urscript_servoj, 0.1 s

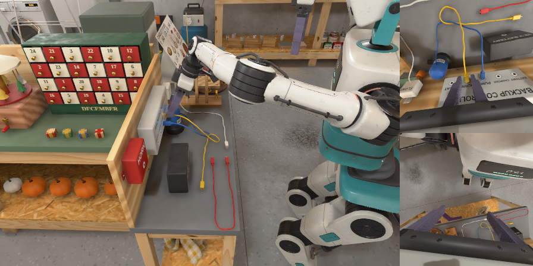R joints 151 33 -102 108 -35 97 -107, 283 -116 368, 0 0 -100, 0 100 0, 128. L joints 109 20 -110 73 -94 75 -106, 653 161 169, 41 16 -90, -36 93 0, 28. Torso joints 296. Base. Camera 224 845 696, 33 -71 -62, -92 -40 -2
servoj([2.6290, 0.5842, -1.7726, 1.8921, -0.6194, 1.6935, -1.8642]) # right
rq_move(0) # right
servoj([1.8971, 0.3529, -1.9137, 1.2677, -1.6472, 1.3112, -1.8497]) # left
rq_move(199) # left
set_torso([0.296])
set_base([0.000, 0.000, 0.0000])

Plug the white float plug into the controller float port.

servoj([1.9617, 0.3669, -1.8894, 1.3416, -1.6189, 1.3805, -1.7955]) # left
